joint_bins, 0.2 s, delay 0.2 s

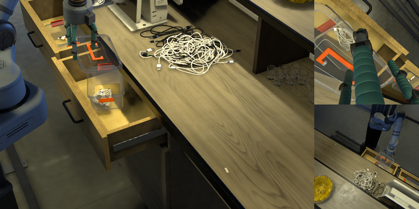R joints -55 49 38 107 2 42 105, 513 208 269, -1 13 -99, -86 50 7, 87. Torso joints 769. Base. Camera -470 -1042 1235, 58 52 -62, 65 -76 -3

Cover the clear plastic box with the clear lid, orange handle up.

132 109 150 98 114 151 160 158 128 128 128 128
